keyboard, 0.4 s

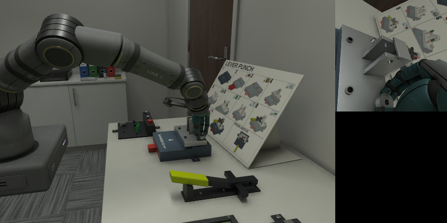R 101 317 732, 0 100 1, 51 0 86, 15, tips 13 23 104, 20 51 105, 6 52 105. Base. Camera 385, 0 31 95, 100 1 0

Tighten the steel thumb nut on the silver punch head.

> d1 f1 e23 x15 index 0 -1 0 middle 0 -1 0
